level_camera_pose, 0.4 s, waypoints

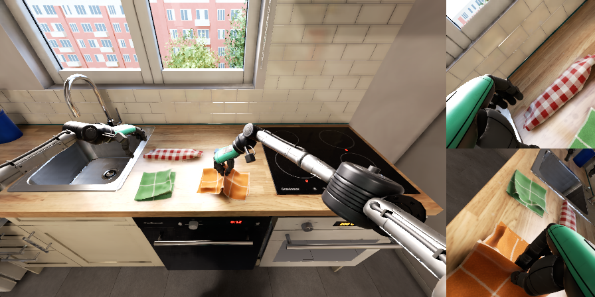R 2 518 471, 0 100 0, -100 0 5, 0, tips 12 36 125, 17 50 125, 4 51 126, -12 47 121, -28 49 110. L -346 425 534, 6 97 23, -24 24 -94, 73, tips 15 -3 125, 21 -90 125, 4 -91 126, -13 -91 122, -28 -93 108. Base. Head 0 39. Camera 734, 0 63 77, 100 0 0
R501630368500600500400500505000t500500500i500500500m500500500r500500500l500500500 L414606383506597523476524406073t500500500i500500500m500500500r500500500l500500500 B500500500 E500500

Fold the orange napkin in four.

R501629368500600500400500505000t505526490i503487494m501493497 L413606383506597523476524406072 E501500
